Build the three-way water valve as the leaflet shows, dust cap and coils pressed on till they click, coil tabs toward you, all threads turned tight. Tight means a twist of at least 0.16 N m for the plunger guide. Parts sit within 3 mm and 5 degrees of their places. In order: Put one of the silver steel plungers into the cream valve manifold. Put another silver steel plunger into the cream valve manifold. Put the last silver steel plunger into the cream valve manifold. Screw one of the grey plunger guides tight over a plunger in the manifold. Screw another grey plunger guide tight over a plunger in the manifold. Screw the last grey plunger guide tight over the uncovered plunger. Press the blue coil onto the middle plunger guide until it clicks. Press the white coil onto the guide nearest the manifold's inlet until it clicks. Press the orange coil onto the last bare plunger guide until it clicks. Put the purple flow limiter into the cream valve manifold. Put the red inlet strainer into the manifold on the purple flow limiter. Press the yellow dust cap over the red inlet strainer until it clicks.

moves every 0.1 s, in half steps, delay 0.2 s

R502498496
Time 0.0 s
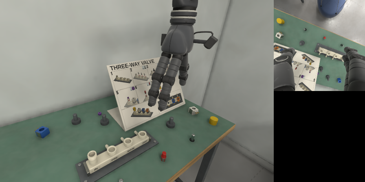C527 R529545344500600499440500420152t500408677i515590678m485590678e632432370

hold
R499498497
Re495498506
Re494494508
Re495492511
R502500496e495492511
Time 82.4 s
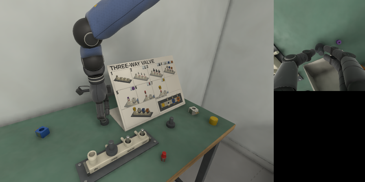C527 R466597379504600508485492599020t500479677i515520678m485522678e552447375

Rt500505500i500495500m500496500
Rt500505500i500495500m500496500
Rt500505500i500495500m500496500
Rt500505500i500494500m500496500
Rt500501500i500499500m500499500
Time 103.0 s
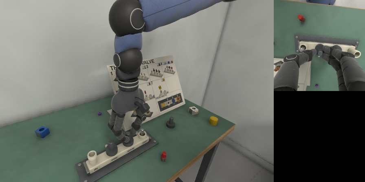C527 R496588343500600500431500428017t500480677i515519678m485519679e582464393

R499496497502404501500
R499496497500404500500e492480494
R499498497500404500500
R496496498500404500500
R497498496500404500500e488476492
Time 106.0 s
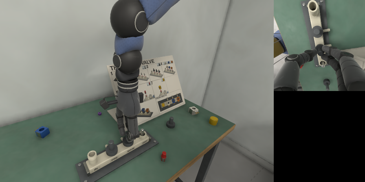C527 R496588342500600500463500593008t500485677i515516678m485514679e571434382

Rt500503499i500498499m500497499
R500498496t500508496i500495497m500493496
R500498496500502500500t500513494i500492496m500489495
Rt500514494i500490496m500488495
R500496496500504500500
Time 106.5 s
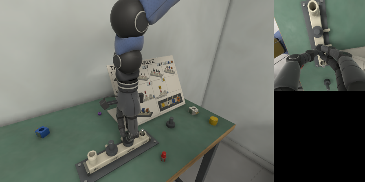C527 R496589341500600500464500593003t500487676i515513677m485513678e571434382

R500494496500510500500t500512495i500492497
R499494497500520500500m500488495
R497496496500548500500m500487495
R497496496502578501500e514544521
R497496496502590501500e523564529
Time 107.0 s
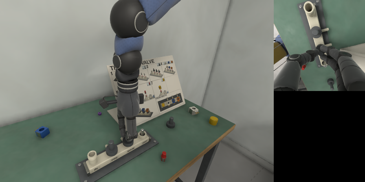C527 R496589341500600500491500600002t500488676i515511677m485513678e571436383

R496496498500592500500
R496496498500596500500
R496496498500598500500
R498496499500600500500e507526508
R498496499500596500500
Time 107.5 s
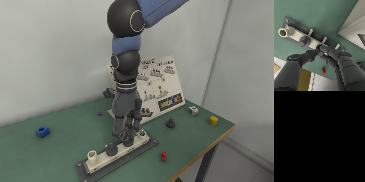C527 R495589342500600500573500568002t500488676i515511677m485513678e576449388

R498496499502598501500
R500496500502600501500
R501496498500596500500e513528511
R501496498500592500500e506512505
R501496498500588500500e504502502
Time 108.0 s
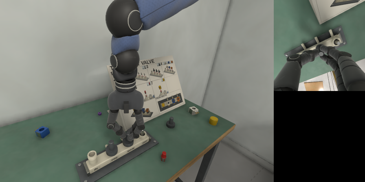C527 R494589343500600500598500482002t500488676i515511677m485513678e578456391

R501496498500590500500
R504496497502594501500
R504496497502594501500e510524507
R504496497500594500500t500513494i500495498
R504496497500594500500e512524508
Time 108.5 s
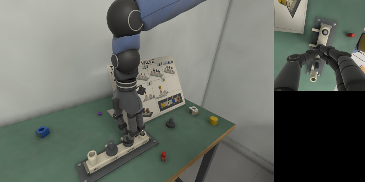C527 R495589344500600500557500418002t500487676i515510677m485512678e580459392

R504496497500596500500
R503496495500596500500e509520504
R503496495500594500500
R503494495500594500500
R503496495500592500500e505522503
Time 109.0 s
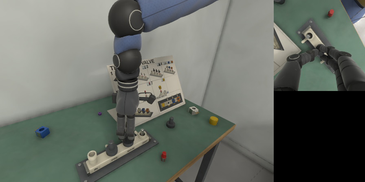C527 R496589344500600500462500408002t500487676i515511677m485512678e583465393

R504496493502594501500
R504494493502594501500
R502496492500594500500e504520504
R502496492500594500500e502518501
R502496492500594500500e505516503
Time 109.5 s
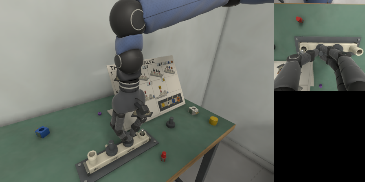C527 R497589343500600500407500464002t500487676i515511677m485513678e585471394

R502494492500594500500
R499496493500594500500
R499496493500594500500e504518502
R499496493500574500500
R500496496500536500500
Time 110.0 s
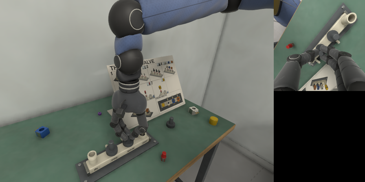C527 R497589342500600500417500556002t500488676i515511677m485513679e585476395

hold
Rm500486494
hold
Rt500506497i500497499m500493497
Rt500501500i500499500m500500501e496486500
R500494496500498500500t500498500i500502500m500501500
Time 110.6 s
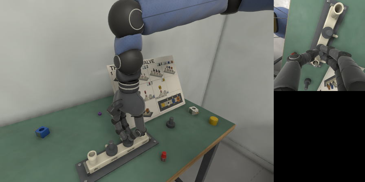C527 R497589342500600500422500563002t500488676i515511677m485513679e585476395

R500496496500496500500t500497500i500503500m500502500
R501496498500482500500t500496499i500504499m500503499e499490497
R500496500500458500500t500492500i500508500m500508499
R500496500500434500500t500484500i500519500m500518499
R502500501500418500500t500484501i500519501m500519499e499486497
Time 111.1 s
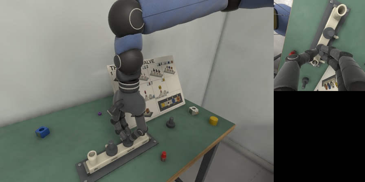C527 R497589342500600500410500543016t500480676i515518677m485520678e584473394

R501498503500408500500i500512501m500511500
R501496503500406500500t500495500m500503500
R499494502500406500500t500498500e500478500
R500498500500406500500
R498498499500406500500i500499500
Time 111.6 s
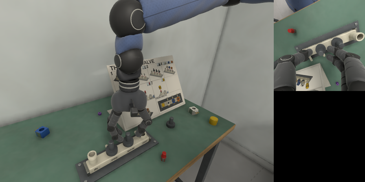C527 R497589343500600500406500466045t500466677i515533678m485534678e584468394

R497498501501406498500e495484497
R496496500502408501500
R495498497500406500500e495480497
R496502498500406500500
R495504497500406500500
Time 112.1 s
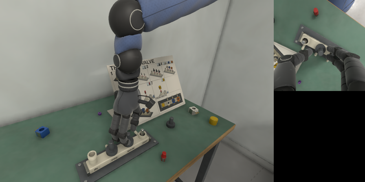C527 R496589344500600500467500406044t500466677i515533678m485533678e582463393

R497506496500408500500e488484492
R497506496500406500500
R498508495500404500500
R498508495502406501500e489488495
R499510493502410501500e487486494
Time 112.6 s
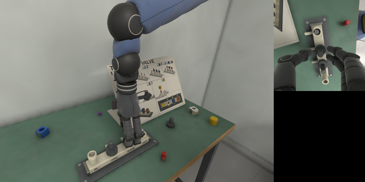C527 R495591343500600500554500416044t500466677i515533678m485533678e579458391

R499508493500416500500e487486491
R500508496500426500500
R502506496500436500500
R502502496500452500500
R502502496500468500500
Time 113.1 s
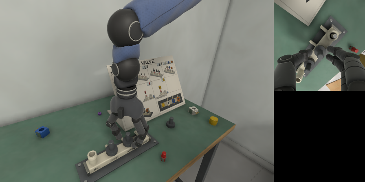C527 R495595343500600500598500480044t500466677i515533678m485533678e576454389

hold
R499498497500496500500
hold
hold
R501498498t500505500i500495500m500495500
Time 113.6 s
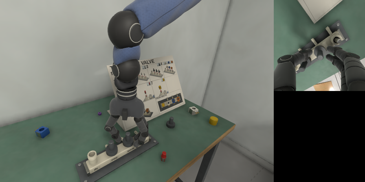C527 R495595343500600500600500491044t500466677i515533678m485533678e575453389

R501500498500502500500
Rt500505500i500495500m500495500
Rt500505500i500495500m500495500
Rt500505500i500495500m500495500
Rt500499500i500499500m500495500
R499498497500502500500t500505498i500496498m500497499
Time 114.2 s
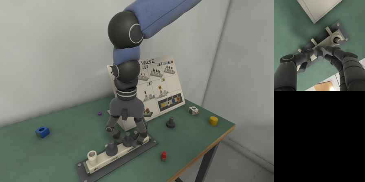C527 R495595343500600500599500490032t500472677i515527679m485526678e575454389

Rt500513495i500490496m500492497
R499498497500504500500t500521492i500484495m500486495
R499496497500510500500t500521492i500483495m500485495
R501496498502536501500m500485495e504510504
R501496498502562501500
R501496498500574500500e508520506
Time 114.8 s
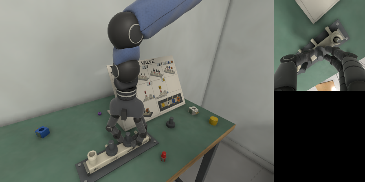C527 R495595343500600500598500482028t500475676i515525678m485526678e576455389

R501496498500576500500
R502496496500574500500
R502496496500574500500
R502496496502574501500e508520506
R502496496502572501500
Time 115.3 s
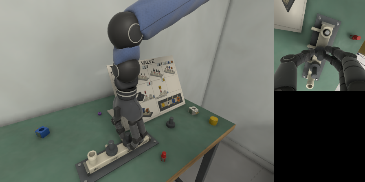C527 R495595343500600500564500423028t500474676i515525678m485525678e578461391

R502498496500558500500
R502496496500544500500
R502496496500538500500e504508502
R500498496500536500500
R500496496500534500500
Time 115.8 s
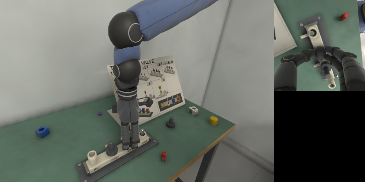C527 R496596343500600500510500401028t500474676i515525678m485525678e580464392

R502496496500534500500
R500496496500536500500
R500496496500536500500
R502496496502536501500e504504502
R502496496502534501500
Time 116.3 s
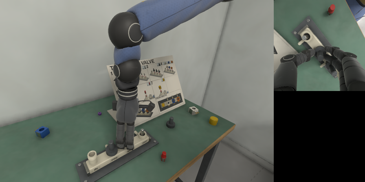C527 R496596343500600500477500403028t500474676i515525678m485525677e581467393

R500496496500522500500
hold
hold
Rt500515495i500489497m500488497
Rt500505499i500496499m500496499
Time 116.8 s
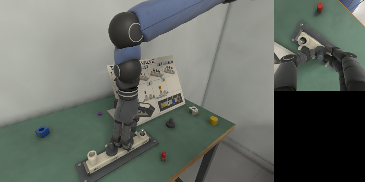C527 R496595343500600500462500408031t500472677i515525678m485526678e581467393

Rt500499500i500501500m500501500
R499496497t500498500i500502500m500502500
Rt500498500i500504500m500503500
R501494498t500498500m500503500
R501478498m500502500
R501460498i500502500
R506436501500494500500t500499500
R515422510501488498500t500499500m500501500
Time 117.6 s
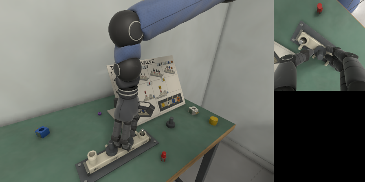C527 R496592343500600500461500408037t500470677i515529678m485529678e582465393

R539426526499474497500t500499500i500501500e553450510
R559442543498462499500t500499500e578448514
R575464555498454499500e586440511
R581486562497450496500e586456511
R583502563497446496500e591482514
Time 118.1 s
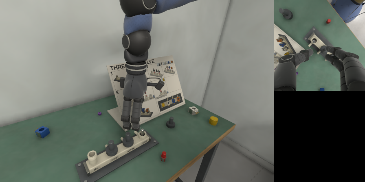C527 R508575352500600499488499401040t500468677i515530678m485530678e599450396

R582512560496444498500e591504514
R582516560496444498500e596514514
R581522558498448499500e592530512
R577528556498454499500
R570532552498458499500
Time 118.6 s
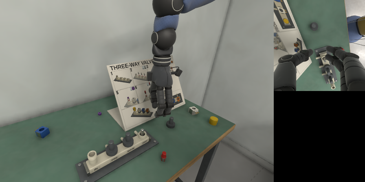C527 R531579370502600496539496408040t500468677i515530678m485530678e624450399

R551532536501470498500
R533532523501482498500
R513526509500492500500
R504518500
R501508498
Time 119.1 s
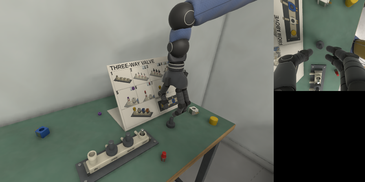C527 R543588379503600496560495420040t500468677i515530678m485530678e636456400

R499502497
hold
hold
hold
R498510495t500505500i500495500m500495500
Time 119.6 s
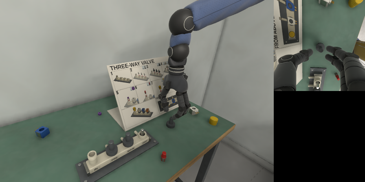C527 R543590379503600496560495420040t500468677i515530678m485530678e636457400

R497524492e486510502
R499530493t500505500i500495500m500495500
R501526494t500505500i500495500m500495500
R502516496t500505500i500495500m500495500
R501506498t500505500i500495500m500495500
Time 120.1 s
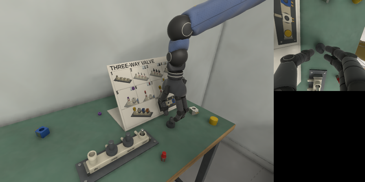C527 R543596378503600496560495420028t500474677i515525678m485525678e633460400

Rt500505500i500495500m500495500
Rt500505500i500495500m500495500
Rt500505500i500495500m500495500
Rt500505500i500495500m500495500
Rt500505500i500495500m500495500
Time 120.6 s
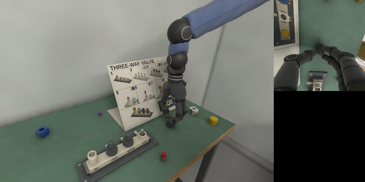C527 R543597378503600496560495420013t500482677i515517678m485517678e633460400

Rt500505500i500495500m500495500
Rt500501500i500499500m500499500
Rt500504498i500496498m500497498
Rt500509496i500493497m500494497
Rt500512494i500491496m500491496
Rt500511495m500492497
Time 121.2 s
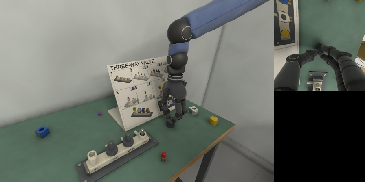C527 R543597378503600496560495420006t500486677i515514678m485514678e633460400

Ri500491496m500491497
hold
hold
R498482495500494500500i500491497
R495466493500488500500
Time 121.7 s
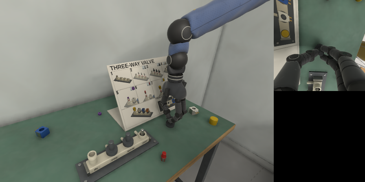C527 R543597378503600496560495420003t500487676i515513678m485513678e633460400

R488462488502470501500
R480464481501452503500
R474468476501442503500e473474496
R472472475501438503500e467474495
R474474476499434502500e473478496
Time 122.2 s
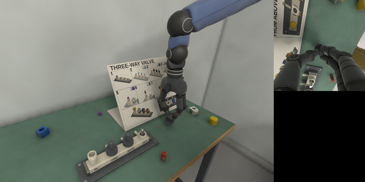C527 R539589375502600497583497445003t500487676i515513678m485513678e630454400

R477478475499434502500e473482496
R478480476501436503500e471484495
R478480478501434503500
R478480478502434501500
R478482478502434501500
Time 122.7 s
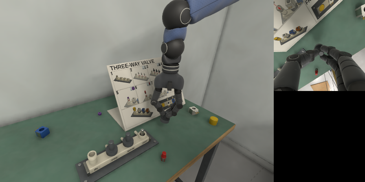C527 R533584370501600499600498498003t500487676i515513678m485513678e622448398

R475482479502436501500e474480494
R478482478500434500500e475476492
R478484478500436500500e477480493
R478484478502436501500
R478484478502434501500
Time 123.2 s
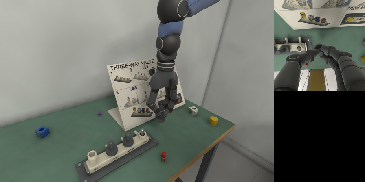C527 R527580365501600501581499558003t500487676i515513678m485513678e614442396

R476484477502434501500
R476484477503434499500
R475484474503434499500e478512500
R471486472503436499500e479514501
R473488473503436499500
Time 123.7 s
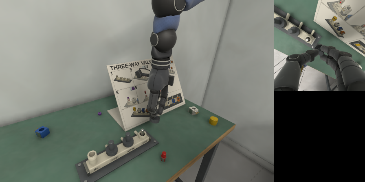C527 R520576359500600503532497595003t500487676i515513678m485513678e606439394

R469490472503438499500
R468494471501440498500
R474504476501452498500
R482512482503468499500
R492516489502482501500
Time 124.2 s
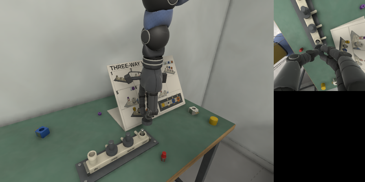C527 R511575352499600504470496595003t500487676i515513678m485513678e596437392

R498516495
R502508496
R500502496
hold
hold
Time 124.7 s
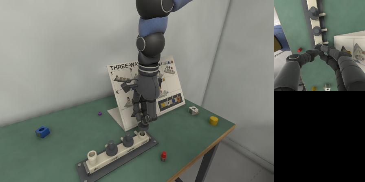C527 R510579351498600505463495593003t500487676i515513678m485513678e594440392

hold
hold
hold
R500502496507500504500
R501506494514500507500e483496494
R501508494513500506500
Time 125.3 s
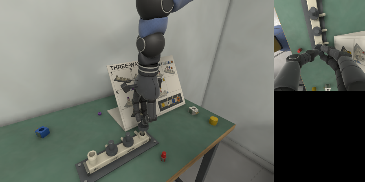C527 R510579351497600507463493593003t500487676i515513678m485513678e593440392

R500506496
R500508496
R501508498
R501508498
R500508496
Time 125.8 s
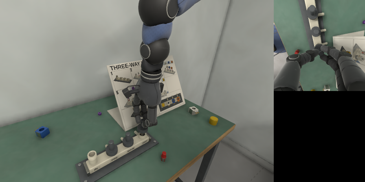C527 R510582351494599512463487592003t500487676i515513678m485513678e590440391

R500508496
R499508497
R501506498
R501506498
R501508498
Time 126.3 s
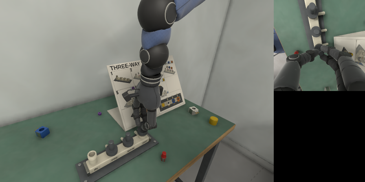C527 R510585351494599512463487592003t500487676i515513678m485513678e590442391

R500508496
R500506496
R499504497
R501502498
R502502496
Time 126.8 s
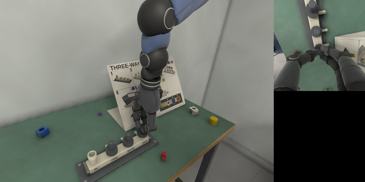C527 R510587351494599512463487592003t500487676i515513678m485513678e589444392

hold
R499496497
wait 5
R500498496501510498500i500489495m500490496
R498498495501526498500t500511496
R496498494500554500500
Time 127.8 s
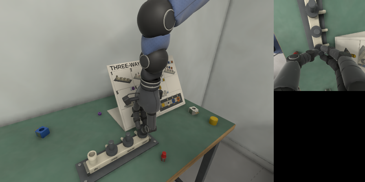C527 R510588351494599512464487592003t500487676i515513678m485513678e588444391

R496498496499578502500
R493498496500590500500e474514494
R493498496500596500500
R495498497502598501500
R496498500502600501500
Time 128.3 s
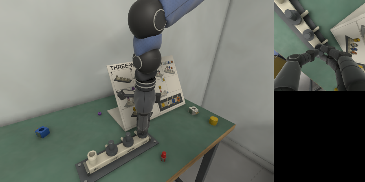C527 R509588350503599512527487596002t500488676i515512678m485512678e582447390

R495498502500602500500e497528505
R496498503500604500500
R498496504501606503500
R500498504501606503500e529528514
R503498504500606504500
